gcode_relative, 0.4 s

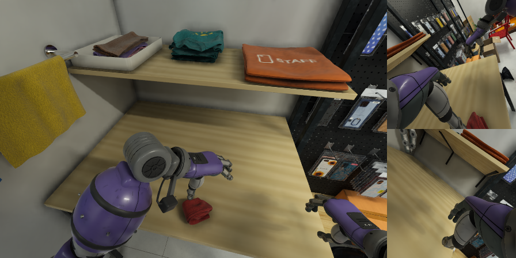R 343 -329 883, 26 0 -97, 97 0 26, 44, tips 15 17 124, 24 76 125, 7 76 125, -10 40 66. L 405 -44 955, 10 -14 -99, -42 89 -17, 96, tips 15 12 123, 21 -106 124, 4 -107 125, -12 -107 122. Base. Head 0 40. Camera 158 0 1358, 77 0 -64, 0 -100 0

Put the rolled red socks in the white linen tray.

T1 G91 G1 X0.0 Y0.0 Z0.0 A0.0 B0.0 C0.0 S44.8
T2 G91 G1 X-7.6 Y18.5 Z-9.9 A1.1 B-3.6 C-2.1 S95.6
